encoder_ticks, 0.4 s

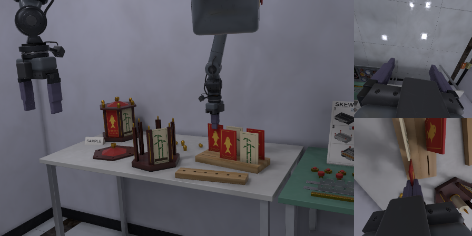R joints 21 86 -96 84 -15 3 -66, 131 -630 162, 0 0 -100, 41 91 0, 6. L joints 115 55 -128 112 -69 7 -147, 440 330 462, 0 0 -100, 94 -34 0, 94. Torso joints 728. Base. Camera -101 1151 628, 23 -95 -23, -97 -22 -5
2292,3029,953,2998,1876,2081,1294,6,3359,2678,592,3326,1259,2125,379,94,728,0,0,2048

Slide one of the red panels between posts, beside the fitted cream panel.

2296,3049,957,3019,1868,2079,1292,3,3359,2678,592,3325,1259,2125,380,94,728,0,0,2048
